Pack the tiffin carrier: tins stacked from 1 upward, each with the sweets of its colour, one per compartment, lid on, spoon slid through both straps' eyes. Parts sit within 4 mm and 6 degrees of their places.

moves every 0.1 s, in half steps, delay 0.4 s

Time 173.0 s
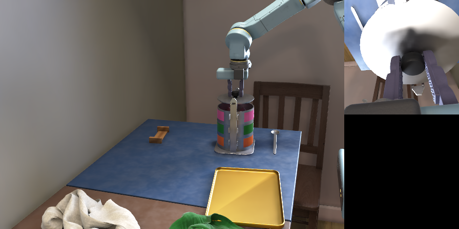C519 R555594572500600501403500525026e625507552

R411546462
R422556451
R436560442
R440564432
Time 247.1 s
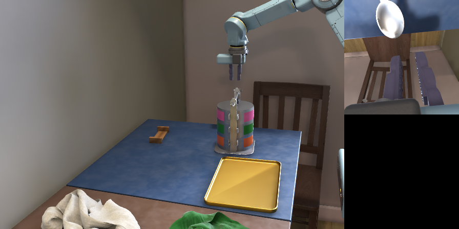C519 R560588609500600501403500524020e625515567

hold
hold
hold
hold
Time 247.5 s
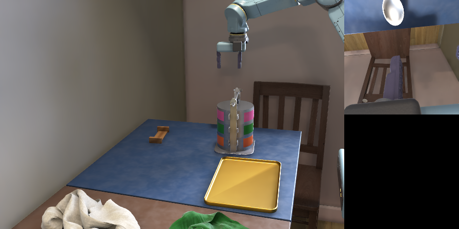C519 R560578609500600501403500524071e626513564

hold
hold
hold
hold
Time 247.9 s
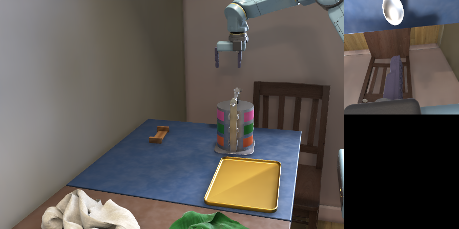C519 R560578609500600501403500524072e626513563

hold
hold
hold
hold
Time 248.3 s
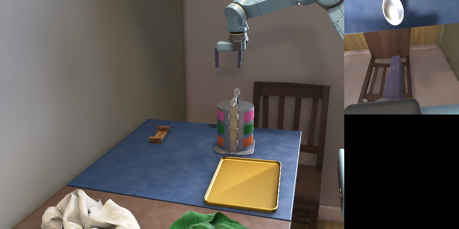C519 R560578609500600501403500524072e626513563

done
